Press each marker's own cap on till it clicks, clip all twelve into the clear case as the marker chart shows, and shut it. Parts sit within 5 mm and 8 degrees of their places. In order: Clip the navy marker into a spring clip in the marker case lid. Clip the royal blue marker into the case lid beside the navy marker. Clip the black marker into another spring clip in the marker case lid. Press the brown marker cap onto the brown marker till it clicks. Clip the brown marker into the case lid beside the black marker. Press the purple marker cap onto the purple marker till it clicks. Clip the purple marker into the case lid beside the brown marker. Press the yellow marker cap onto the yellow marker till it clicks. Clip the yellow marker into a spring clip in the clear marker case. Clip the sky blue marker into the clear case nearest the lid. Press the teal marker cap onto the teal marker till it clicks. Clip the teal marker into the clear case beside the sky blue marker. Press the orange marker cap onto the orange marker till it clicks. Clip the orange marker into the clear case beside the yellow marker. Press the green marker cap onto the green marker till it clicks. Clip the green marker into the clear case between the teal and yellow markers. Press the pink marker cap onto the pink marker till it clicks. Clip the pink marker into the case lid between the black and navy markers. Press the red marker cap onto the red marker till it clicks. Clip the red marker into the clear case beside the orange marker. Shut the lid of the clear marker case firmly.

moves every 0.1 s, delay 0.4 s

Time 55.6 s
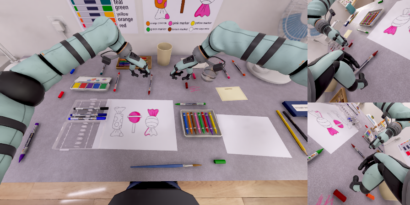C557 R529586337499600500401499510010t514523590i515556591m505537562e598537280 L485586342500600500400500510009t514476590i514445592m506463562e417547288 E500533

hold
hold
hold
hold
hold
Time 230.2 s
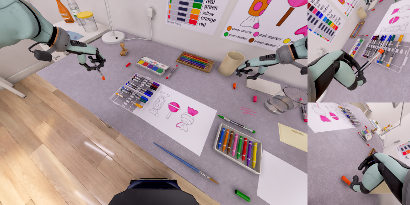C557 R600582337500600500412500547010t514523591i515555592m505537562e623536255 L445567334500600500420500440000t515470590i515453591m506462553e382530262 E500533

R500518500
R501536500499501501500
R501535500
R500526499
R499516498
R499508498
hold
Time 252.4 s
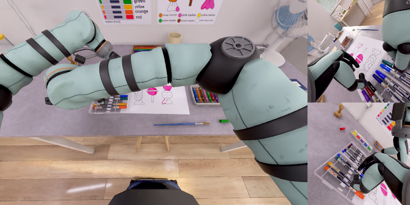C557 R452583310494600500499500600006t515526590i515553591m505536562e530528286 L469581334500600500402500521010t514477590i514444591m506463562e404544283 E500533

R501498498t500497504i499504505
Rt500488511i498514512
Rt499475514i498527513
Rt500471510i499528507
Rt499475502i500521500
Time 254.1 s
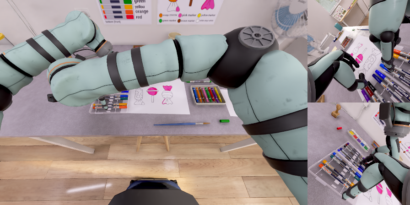C557 R460581310494600501499499600053t512494604i513583605m505536562e535526287 L469581334501600500402501521010t514477590i514444591m506463562e405544283 E500533

R553500520500500498500t500512500i500488500
R553499520t500510500i500494500
R553499520t500508500i500495500
R552499520500500498500t501502499i501495499
R552500520t500501500i500498500
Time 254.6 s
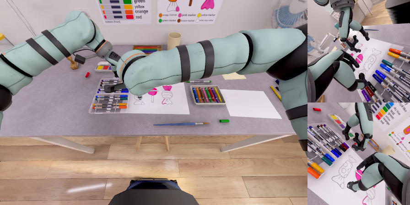C557 R489582318494600500499500600023t512513605i513562605m505536562e563525291 L469581334501600500402501521010t514477590i514444591m506463562e404544283 E500533

R552500521t500502500i500498500
R552499521500500498500t500506499i500495499m500500499
R552499520t500501500i500499500m500501500
R551499520t500501500i500501500
R551500520500500499500
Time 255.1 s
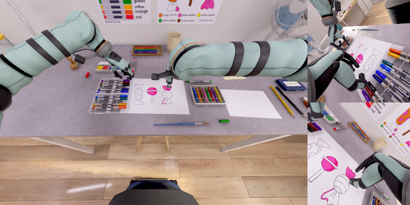C557 R518582330497600500499500600011t513521604i513555605m506536562e589529285 L469581334500600500402500521010t514477590i514444591m506463562e404544283 E500533

R552500520
R548499519500500498500
R529499511
R509498503
hold
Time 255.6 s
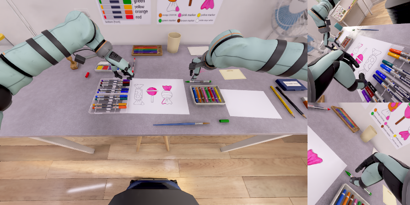C557 R547583342499600500498500600009t513524604i513554605m506537562e607532274 L469581334500600500402500521010t514477590i514444591m506463562e404544283 E500533

hold
hold
hold
hold
R498499498
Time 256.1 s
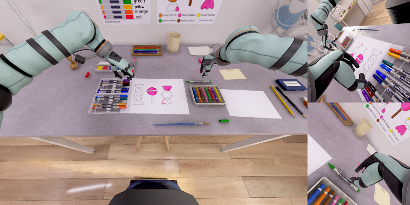C557 R558583347500600500498501600009t513524604i513554605m506537562e611533270 L469581334500600500402500521010t514477590i514444591m506463562e404544283 E500533

hold
R499498499
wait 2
R502513499
R504526498
R503525499501500501500e499512503
R500518499e498507503
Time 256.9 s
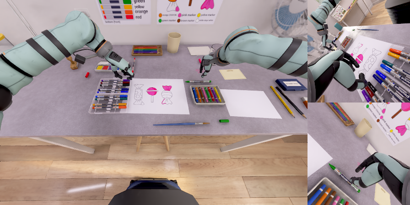C557 R557583346500600500498500600009t513524604i513554605m506537562e611533270 L469581334500600500402500521010t514477590i514444591m506463562e404544283 E500533

R500511498
R500505498
R500502499
hold
hold
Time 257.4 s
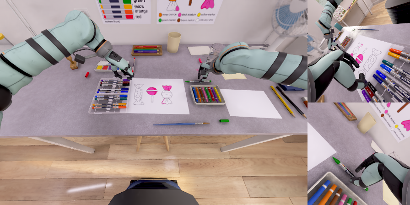C557 R558594346499600500498500600009t513524604i513554605m506537562e611537270 L469580334500600500402500521010t514477590i514444591m506463562e404544282 E500533

Rt500503500i500498500
Rt500505500i500496500
hold
Rt500506500i500496500
Rt500506500i501496500
Ri501496500
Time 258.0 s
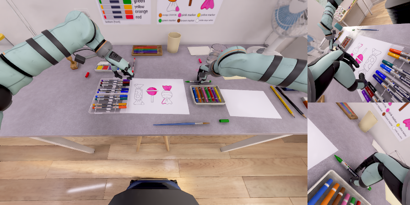C557 R558595346499600500498500600008t513524605i513554605m506537562e612538270 L469581334500600500402500521010t514477590i514444591m506463562e404544283 E500533

Rt500507499i501495500
Rt500505498i500497499
Rt500506498i500496498m500499498
R499496499m500500497
R499491499
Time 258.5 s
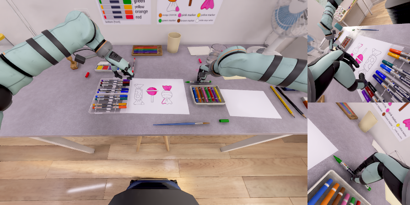C557 R558595346499600500498500600001t513529605i514549606m506537562e612537270 L469581334500600500402500521010t514477590i514444591m506463562e404545283 E500533

R500483499m500500497
R500476500
R501473510500501500500
R502475518
R501484513500501500500
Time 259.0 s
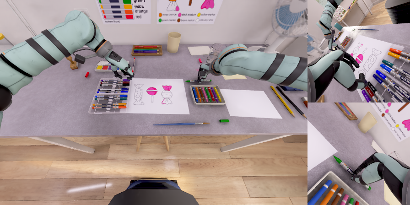C557 R558593346499600500498500600000t513530605i513549605m506537560e611537270 L469581334500600500402500521010t514477590i514444591m506463562e404544283 E500533

R500494504
hold
hold
R500513498500500499500
R500526499
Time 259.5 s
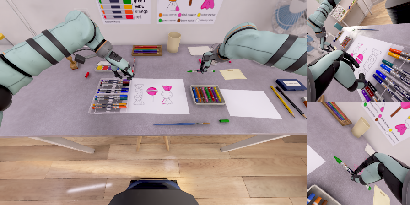C557 R559583352499600500500500600000t513530605i513549605m506537558e609533272 L469581334500600500402500521010t514477590i514444591m506463562e404544282 E500533

R500525499
R499518499
R500511498
R500506498
hold
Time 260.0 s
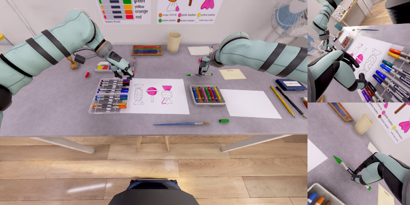C557 R559590352500600500500500600000t513530605i513549605m506537558e609536273 L469581334500600500402500521010t514477590i514444591m506463562e404544283 E500533

hold
hold
Rt500502499i500498499
Rt501500500i500500501
Rt500499500i500501500
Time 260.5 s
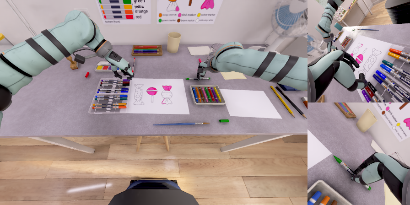C557 R559595352500600500500500600000t513530605i513549605m506537558e609539273 L469580334500600500402500521010t514477590i514444591m506463562e404544283 E500533

Rt500498500i500502500
Rt500497500i500502499
Rt500497500i500503500
Rt500491500i499508500m500500502
hold
Rm500499503
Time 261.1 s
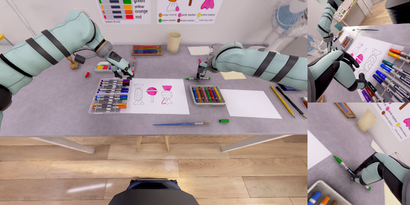C557 R559595352500600500500500600002t513529605i513550605m506537558e609539273 L469580334500600500402500521010t514477590i514444591m506463562e404544283 E500533

Ri500503500m500500502
Rm500500502
hold
R500495499
R500488499
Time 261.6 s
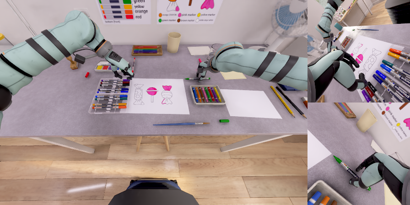C557 R559595352500600500500500600014t512520605i513558605m506536560e609539273 L469580334500600500402500521010t514477590i514444591m506463562e404544283 E500533

R500483499
R500481499
R499477499
R499470499
R500474498
R500486498
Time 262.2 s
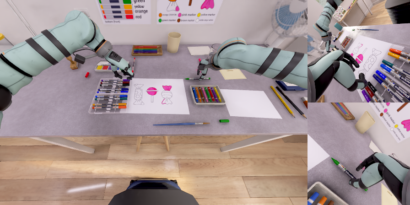C557 R559591352500600500500500600016t512519605i513559605m506536562e609537273 L469580334500600500402500521010t514477590i514444591m506463562e404544283 E500533

hold
R500499500
hold
Rt500499500i500501500
Rt500493501i499509501
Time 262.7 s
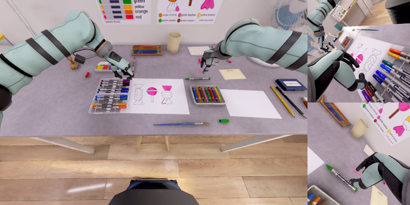C557 R559580352500600500500500600016t512519605i513559605m506536562e609533272 L469580334500600500402500521010t514477590i514444591m506463562e404544283 E500533

Rt500483501i499519501
Rt500475499i500526499
Rt501476497i501521497
Rt501484497
hold
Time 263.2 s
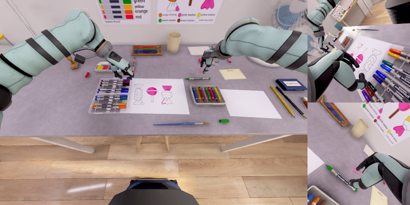C557 R559580352500600500500500600022t512516605i512564606m506536562e609533272 L469580334500600500402500521010t514477590i514444591m506463562e404544283 E500533

hold
hold
hold
hold
R493500502t500509500i500495499 L517500492500488500500
R487501505t500514496i500489492e487502512 L534501485500475500500
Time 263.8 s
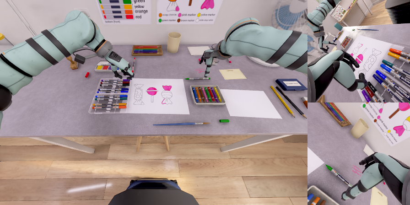C557 R559580352500600500500500600058t513490603i513586605m506536562e609533272 L469580334500600500402500521010t514477590i514444591m506463562e404544283 E500533

R485501506t500517489i500488490e486501512 L539502482500471500500
R485501506t500513488i500489487 L539502482500471500500
R485502506t500511491i500490492 L540501482500471499500
R485502506t501511496i501490496 L541501481501470499500
R486502507t501510498i501491499 L540502481501471499500
R486502506t501511499i501492500 L540502482500471499500
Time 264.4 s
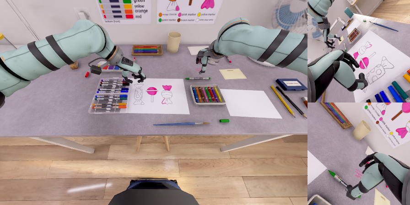C557 R553581355500600500500500600037t513505597i513573597m506536562e605532275 L482582328499600500401499486010t514477590i514444591m506463562e402543282 E500533

R485502506 L540502483500471499500
R485502506t500504500 L540501482500471499500
R485502506t499495500i500497499 L540501482500470500500
R485501506t499495500i500498500 L539501482500470500500
R485501506t500501500 L539501483500471499500
